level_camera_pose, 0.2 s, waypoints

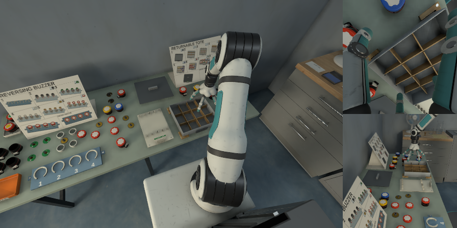R 220 786 663, 0 100 0, -93 0 -37, 158, tips 0 -91 146, 113 -36 129, 52 72 147, -53 73 147, -109 -36 132. Base. Camera 1687, 0 82 58, 100 0 0
R555696416500600500407500463158t500500500i500500500m500500500r500500500l500500500 B500500500

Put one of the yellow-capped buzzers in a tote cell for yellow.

R555697416501600500407500463158t500501501i500500501l496499496 B576456501
